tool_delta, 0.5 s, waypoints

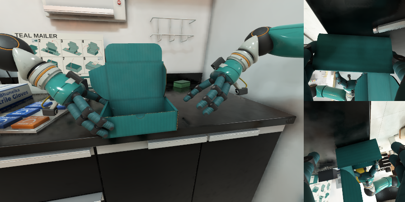R 126 125 334, -71 69 -13, 3 -16 -99, 119, tips 0 -68 146, 12 67 147, -12 68 147. L -116 150 294, 74 67 12, -17 0 99, 107, tips 0 62 146, 12 -62 147, -12 -62 147. Base. Head -3 20. Camera 182, 0 34 94, 100 0 0

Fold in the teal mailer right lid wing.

R480505554500498475507t500494500i500507500m500507500 L500500500500500500485t500471501i500525502m500522503
